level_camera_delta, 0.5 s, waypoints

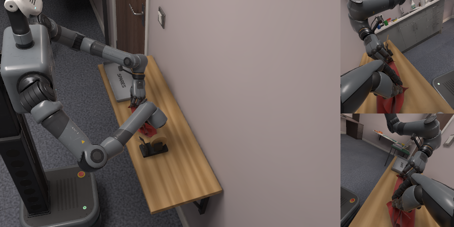R -52 1339 1125, -22 97 6, -23 -11 97, 0, tips 16 38 124, 24 52 125, 6 50 125, -13 42 57. L -93 1338 1258, -21 98 -5, -32 -2 95, 0, tips 16 -39 124, 24 -53 125, 6 -50 125, -13 -41 58. Base. Camera 2254, 6 74 67, 100 -7 0

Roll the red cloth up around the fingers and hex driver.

R562502518493501531500t503519493i499491497m500492496r500501499 L556504516490500533501t502482494i499509496m500508496r500499499
